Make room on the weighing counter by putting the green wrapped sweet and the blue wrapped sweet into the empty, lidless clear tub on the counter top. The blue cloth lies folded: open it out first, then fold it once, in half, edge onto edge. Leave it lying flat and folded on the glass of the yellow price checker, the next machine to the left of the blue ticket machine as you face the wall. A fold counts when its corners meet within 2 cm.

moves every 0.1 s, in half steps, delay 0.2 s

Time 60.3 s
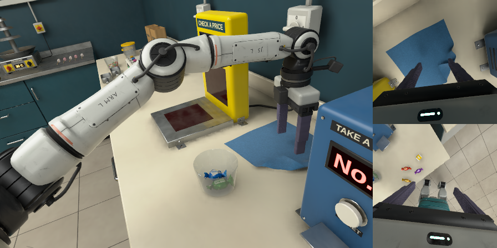C532 R480533236500600500461500408128e416486201 L558601377501600500501500400088e485530359

L500494493500548500460
L499498498500536500460
L499498498500522500469
L500500497500510500500
L500500500
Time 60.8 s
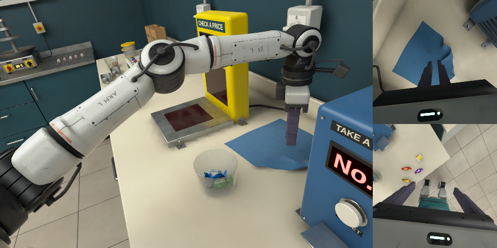C532 R480533236500600500461500408128e416486201 L558600376500600500465500406007e485531360

L500500500
hold
L500502500
L499514508498506501500
L498530514497510502500
L499542513496508501500
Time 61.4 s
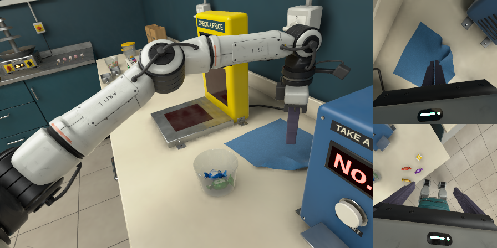C532 R480533236500600500461500408128e416486201 L558601376500600500461500408004e485531360

L500546507
L498536501
L500524500500500500518
L501512502
L500506500
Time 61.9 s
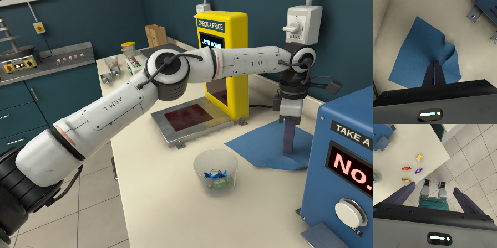C532 R480533236500600500461500408128e416486201 L558610378499600498458498409004e486535361

hold
L498506501500500500518
L495506493
L494506487501500502517
L490506482
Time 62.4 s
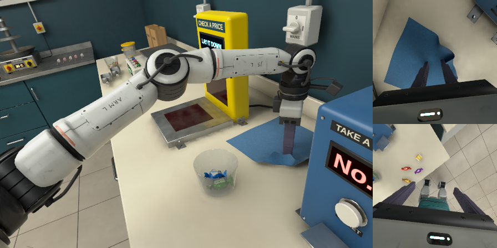C532 R480533236500600500461500408128e416486201 L558611377500600498458498409040e486536361

L490506482498500501518
L489504481
L490506482498500501518
L489504481
L489504481498500501518
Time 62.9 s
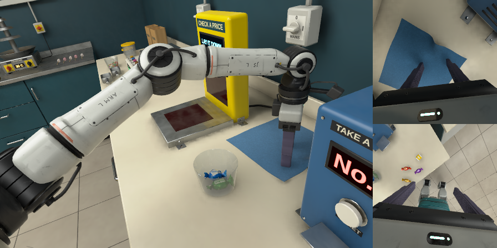C532 R480533236500600500461500408128e416486201 L556610372500600499457499410092e482532364

L489504481
L490504482498498501518
L489504481
L489504481
L489504481
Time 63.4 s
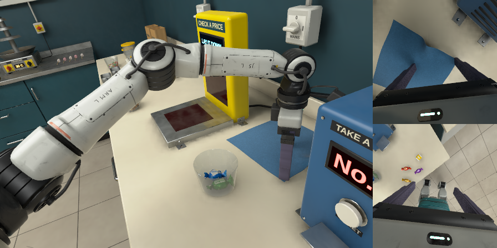C532 R480533236500600500461500408128e416486201 L554610368500600499458499409128e480531366

L490504482
L492504489
hold
hold
hold
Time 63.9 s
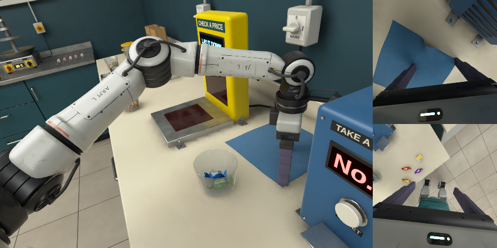C532 R480533236500600500461500408128e416486201 L552610364500600499458499409128e478529367

L497502500504500499500
L496502498509500496500
L489502495
L483504493503500500500
L480506492
L480502492
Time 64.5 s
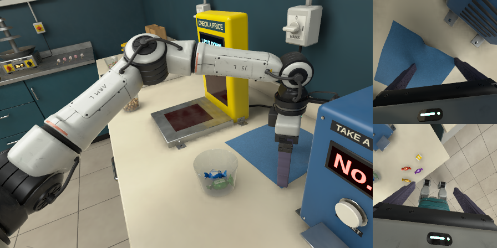C532 R480533236500600500461500408128e416486201 L551610363502600503458504409128e476528368

L485488496
L494472499502498499460
L501458494500484500460
L502456489498470501460
L504468485498456501460
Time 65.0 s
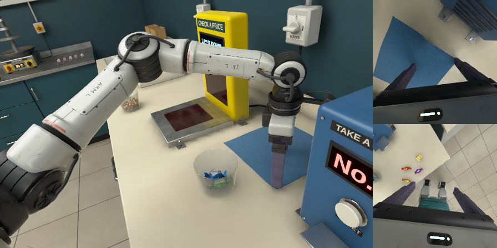C532 R480533236500600500461500408128e416486201 L547606361502600503460504409126e473525370

L505480482498446501460
L505488482497442500462
L505490482497440500500
L505488482497442500500
L505488482497446500500
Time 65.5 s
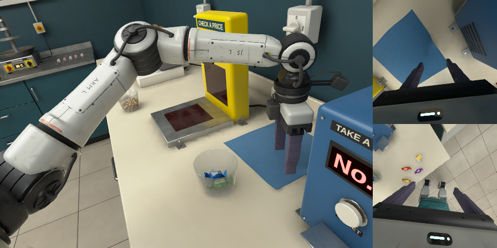C532 R480533236500600500461500408128e416486201 L548599357500600502506502400054e474521365

L504492485500458500500
L503496490500474500500
L501498494500488500500
hold
hold
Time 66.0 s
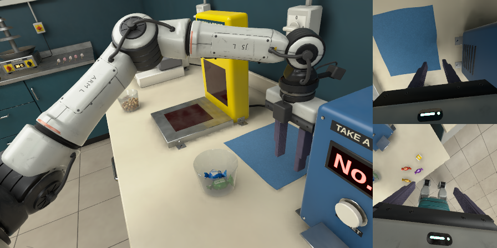C532 R480533236500600500461500408128e416486201 L549597353500600501542501409050e475518363

hold
L500514503e501512509
L500530503500504500500
L499546506498508501500
L501552504499508498500
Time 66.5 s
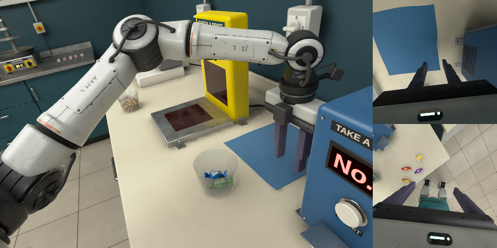C532 R480533236500600500461500408128e416486201 L549600353500600501543501410050e476520364

L500546503500506500500
L498532501500504500500
L500522500
L500516500
L500510500
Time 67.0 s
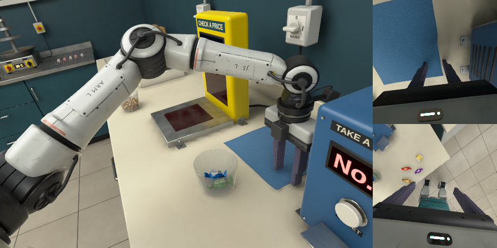C532 R480533236500600500461500408128e416486201 L549611354500600500538500407050e477524365

hold
hold
L500512500498500501490
L501512502498500501480
L499512506
L496512508499500498479
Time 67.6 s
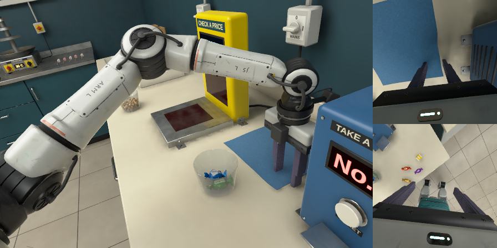C532 R479533236500600500461500408128e416486201 L549611354499600501538501407050e478524364

L494512512
L494514512497500500490
L493514515
L493514515498500501495
L491514516501500502495
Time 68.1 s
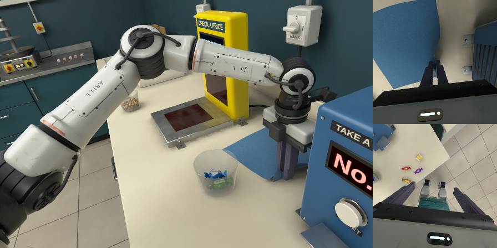C532 R479533235500600500461500408128e416486201 L548611356501600500538500407010e476524366

L493514515
L493514515
L491514516
L494514512
hold
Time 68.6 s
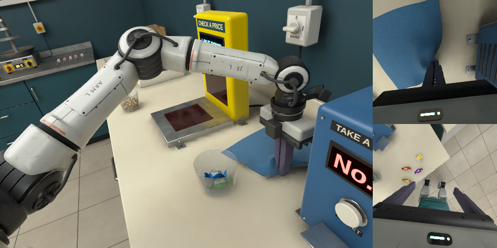C532 R480533235500600500461500408128e416486201 L547611359501600500537500407003e474525368

hold
L496498508498494501500
L494478512497490500500
L491444516491482494500
L489418520488474489500
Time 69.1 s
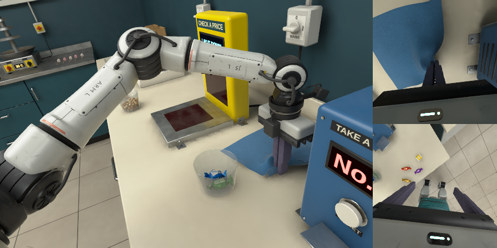C532 R480534236500600500461500408128e416486201 L546610360500600499540499408003e473524369

L487422526486468483500
L486436532486466480500e427492539
L484450533484470477500e422478528
L482456537484474474500e416474522
L478468545484478470500e404478520
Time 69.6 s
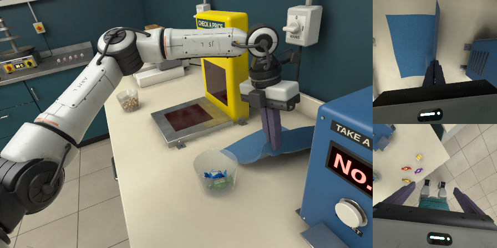C532 R480533236500600500461500408128e416486201 L543592367517598489561481423003e454522379

L475480554485482464500
L475492554488488465500
L478500542492494474500
L485504528497498485500
L495502513500500493500
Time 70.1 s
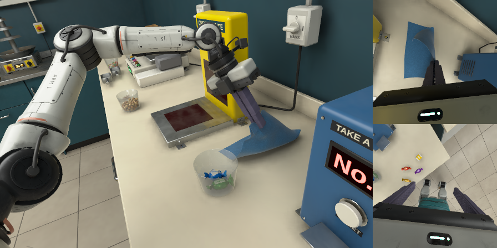C532 R480533236500600500461500408128e416486201 L537585380548586480562451438003e429521385

hold
hold
hold
hold
hold
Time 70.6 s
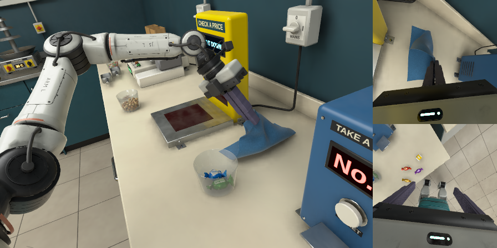C532 R480533236500600500461500408128e416486201 L536586382552583480559448439003e426522385

hold
hold
hold
hold
hold
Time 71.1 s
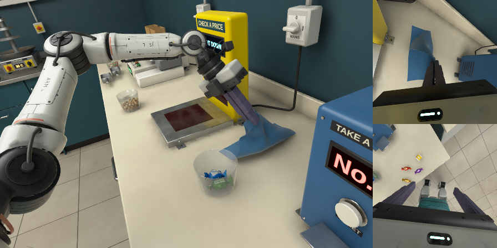C532 R480533236500600500461500408128e416486201 L536586382552583480559448439003e427522385

hold
L500504500503506505500
L500506500507514510500
L502510499509520516500
L500514500512526521500
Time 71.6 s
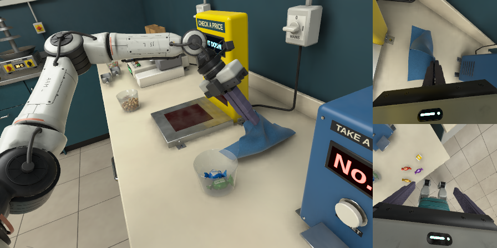C532 R480533236500600500461500408128e416486201 L536586382551584480559449437003e428522385

L498518501515528521500
L498522501516528523500
L498526501516528523500
L497530502513526522500
L495528503511520519500
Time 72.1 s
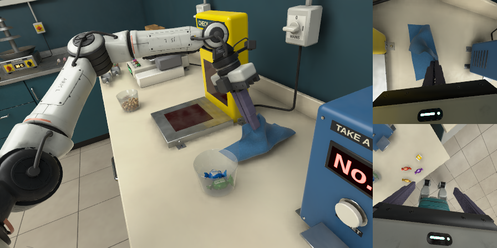C532 R480533236500600500461500408128e416486201 L536590382529594481550468419003e442525385

L495524503509514513500
L498512501505506507500
hold
L500500500
hold
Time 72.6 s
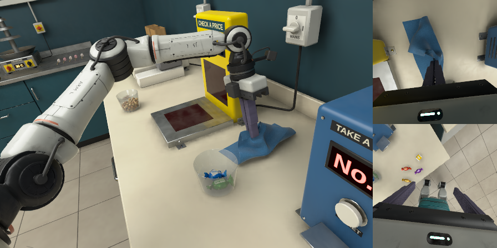C532 R480533236500600500461500408128e416486201 L535596383511598486539483410003e452529383

L500498500502500499500
L502486496509504499500
L503472493518508497500
L506458488528514498500
L509448481539520500500
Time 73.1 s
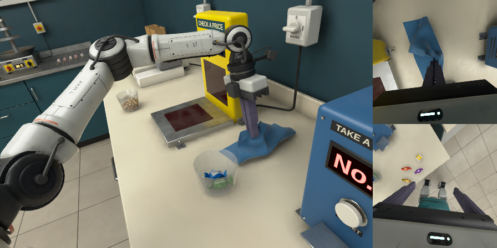C532 R480533236500600500461500408128e416486201 L535594382512599491537487408003e452526382

L515454472542526505500
L520468466539530510500
L525484456534530513500
L528494446526528513500
L531512437509520509500
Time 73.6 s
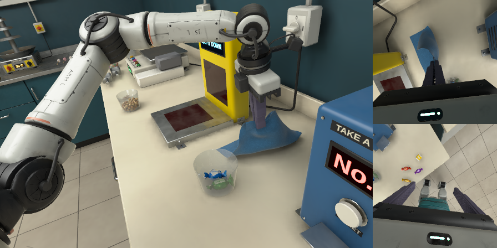C532 R480533236500600500461500408128e416486201 L539583375510597523515521403003e460512370

L530526435492510503500
L523528450486502500500
L515520465487500499500
L509510481492500499500
hold
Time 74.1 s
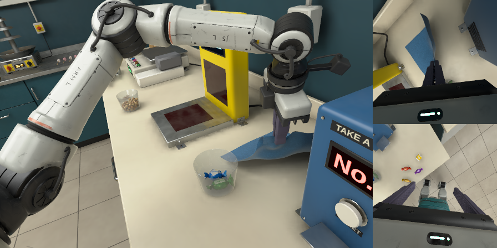C532 R480533236500600500461500408128e416486201 L546587361507596525502525403003e469511363

hold
hold
hold
hold
hold
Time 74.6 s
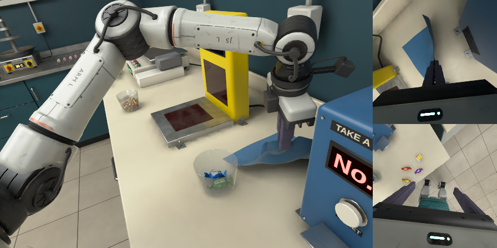C532 R480533236500600500461500408128e416486201 L547589358508597522502522402003e470512363

hold
hold
hold
hold
hold
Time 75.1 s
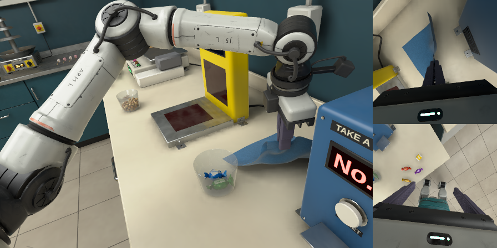C532 R480533236500600500461500408128e416486201 L547589358508597522502522402003e470512363

hold
L497504502494496499500
L492506506490490497500
L485510510485482496500
L482512513479476495500
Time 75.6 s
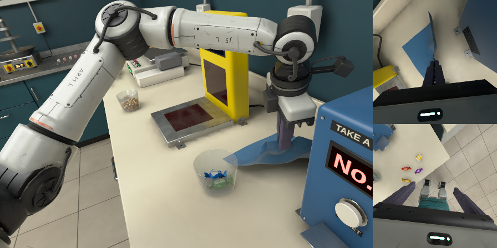C532 R480533236500600500461500408128e416486201 L546589359508598521503520402003e469512364

L480514514475474496500
L480514517475474496500
L478514518477474494500
L477512519477474494500
L478512520475474496500
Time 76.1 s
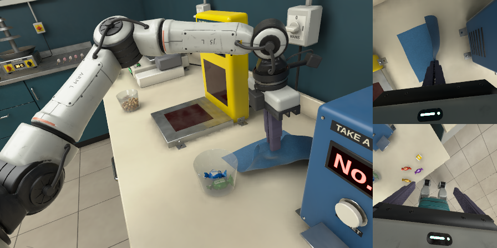C532 R480533236500600500461500408128e416486201 L541592363510599501527498404003e459521377

L479512519475474496500
L484510516481480497500
L488506511489488498500
L493502507496494501500
L497500502498498501500
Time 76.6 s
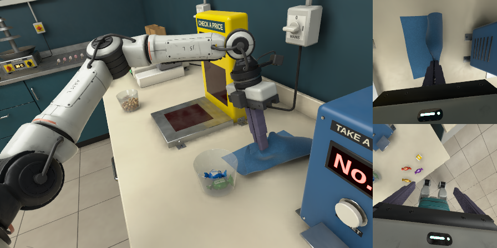C532 R480533236500600500461500408128e416486201 L536596368517597482547477415003e449527384

hold
hold
hold
hold
hold
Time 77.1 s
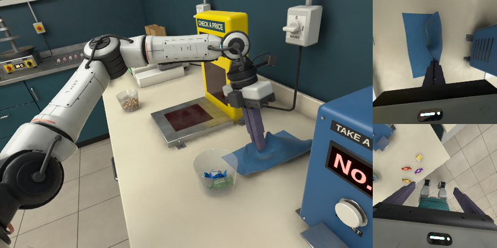C532 R480533236500600500461500408128e416486201 L535596368517597481548475416003e449527384

hold
L502494496506506501500
L504490492511514502500
L504484485519524503500
L507480478527532503500
L510480473529538504500
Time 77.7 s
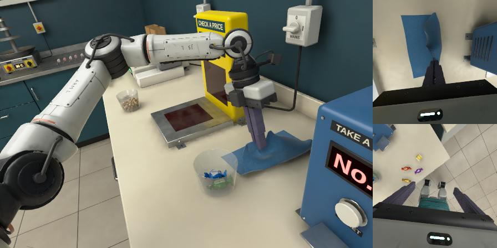C532 R480533236500600500461500408128e416486201 L536594367515598485544479412003e451527383

L514484471529538507500
L516496464527538508500
L520508455525536507500
L520528449511526502500
L522544451494514499500
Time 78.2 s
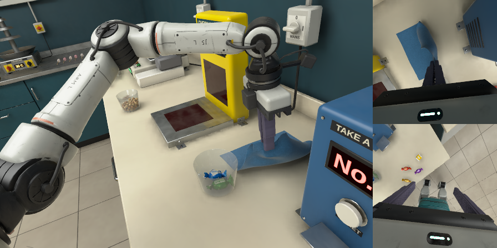C532 R480533236500600500461500408128e416486201 L539590360508599507512506401003e461519374

L516544464486502498500
L511532478488496496500
L504516488490496497500
hold
L500500500
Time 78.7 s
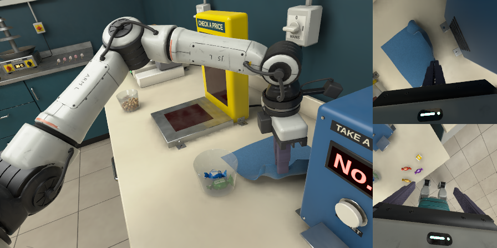C532 R480533236500600500461500408128e416486201 L544600348509599505500505400003e468520370

hold
hold
hold
hold
hold
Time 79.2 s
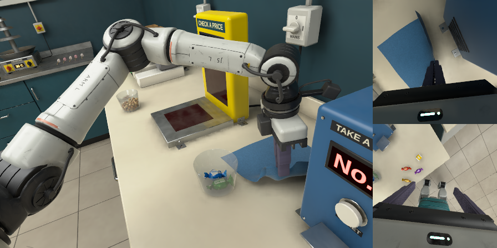C532 R480533236500600500461500408128e416486201 L544600348510599504501504400003e468520371

hold
hold
hold
hold
hold
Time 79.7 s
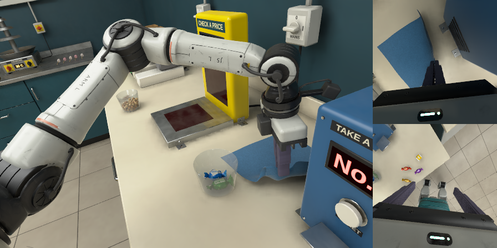C532 R480533236500600500461500408128e416486201 L544600348510599504501504400003e468520371

hold
hold
hold
hold
hold
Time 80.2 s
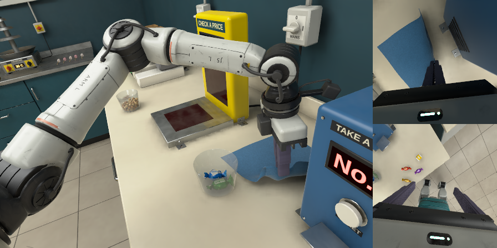C532 R480533236500600500461500408128e416486201 L544600348510599504501504400003e468520371

L496494508503506498500
L491490519505514497500
L486486532509524496500
L481486540517530496500
L479488544522532497500
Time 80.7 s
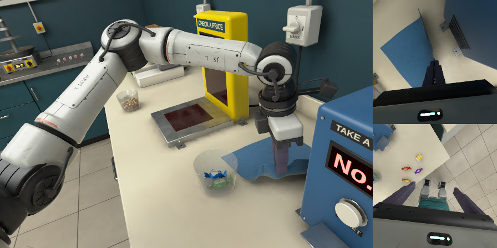C532 R480533236500600500461500408128e416486201 L542599351512599506494507400003e464521374

L481492543523532498500
L481496540526530499500
L482500537527528500500
L487500526523520501500
L493500517513512501500
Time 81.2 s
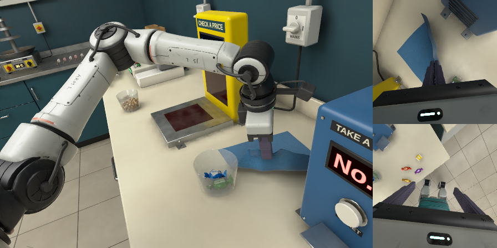C532 R480533236500600500461500408128e416486201 L538596361518596520468525409003e457520377

L497500510506506501500
L498500504503502500500
hold
hold
hold
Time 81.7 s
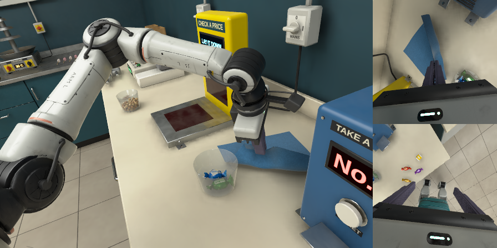C532 R480533236500600500461500408128e416486201 L536596366521593529458535416003e455518377

hold
hold
hold
hold
hold
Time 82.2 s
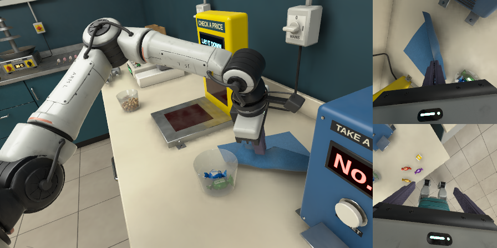C532 R480533236500600500461500408128e416486201 L536596366521593529458536416003e455518377

hold
hold
hold
hold
L490488497497488502500
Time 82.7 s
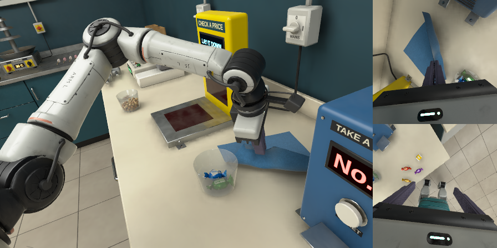C532 R480533236500600500461500408128e416486201 L536596366521593529458536416003e455518377

L481474497492474503500
L476466497490466500500
L476468497488460496500
L479472498485454493500
L484478499486454490500
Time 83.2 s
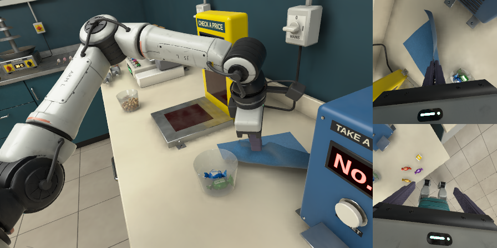C532 R480533236500600500461500408128e416486201 L531591365515595527476530408003e453516376

L492488499491470494500
L497496500
hold
hold
hold
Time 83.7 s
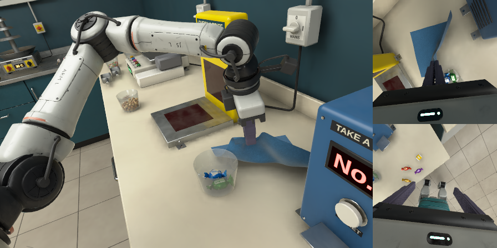C532 R480533236500600500461500408128e416486201 L529587365513597523503522403003e451515377

hold
hold
hold
hold
hold
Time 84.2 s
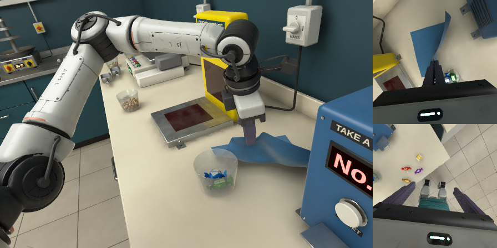C532 R480533236500600500461500408128e416486201 L529587365513597523503523403003e451515377

L483492500506492481500
L467484499511484463500
L459482497509482460500
L467490501501484467500
L483504514492488481500
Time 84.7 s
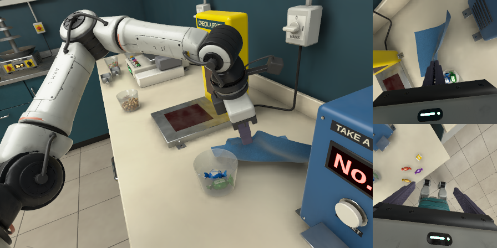C532 R480533236500600500461500408128e416486201 L524585365528592529514526404003e437511378

L496512532481492497500
L508522553468496510500
L516532572457498518500
L519536579453500523500
L517538573456502528500
